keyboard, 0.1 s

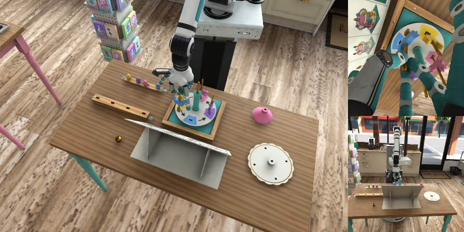R 19 829 678, -2 100 0, 77 2 64, 3, tips 0 -8 146, 89 -29 145, 5 7 146, -7 9 146, -89 -29 145. Base. Camera 1061, 0 83 55, 100 1 0

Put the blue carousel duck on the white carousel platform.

> d17 f6 s5 q3 x3
